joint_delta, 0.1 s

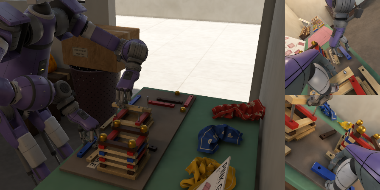R joints 87 65 -104 134 14 -67 88, 385 -189 28, 0 -1 -100, 100 4 0, 28, tips 15 25 124, 24 69 126, 6 68 126, -10 40 66. L joints 79 27 -59 101 78 -73 -29, 452 -24 126, 1 0 -100, 0 100 0, 15, tips 15 -31 124, 24 -61 125, 7 -61 125, -10 -42 56. Torso joints 444. Base. Camera 922 -1007 634, -34 85 -39, 93 37 1

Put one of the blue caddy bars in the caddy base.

R500500500500500500500494t500505500i500494500m500495500r500500500 L491500497495494508492485t502482494i498509496m499510496r500501500 B500500500
